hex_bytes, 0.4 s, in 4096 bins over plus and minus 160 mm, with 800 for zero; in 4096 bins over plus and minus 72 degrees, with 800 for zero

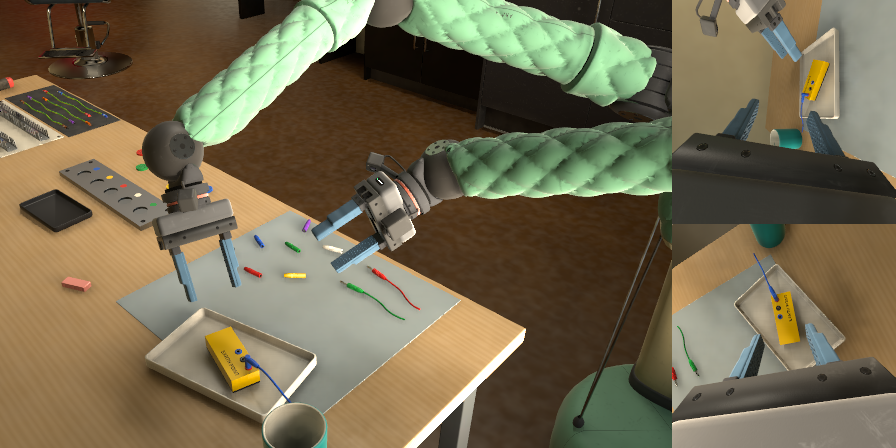R -184 593 750, 27 85 -45, -86 0 -51, 58. L -7 529 758, -83 42 -37, 35 91 24, 68. Camera 719, 0 54 84, 100 0 0

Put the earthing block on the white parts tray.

done
